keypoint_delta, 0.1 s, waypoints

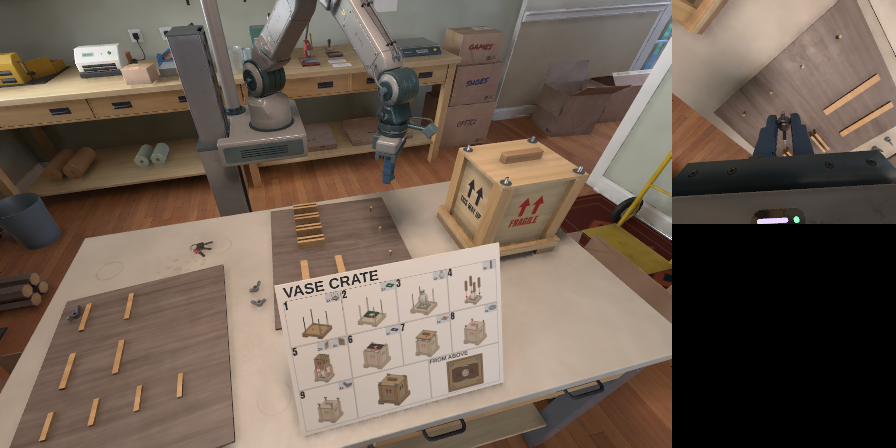R 125 448 701, -1 100 -1, -40 -1 -92, 16. Base. Camera 687, -2 66 76, 100 3 0

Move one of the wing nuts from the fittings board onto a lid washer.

R548483520493500486505501514 B500500500
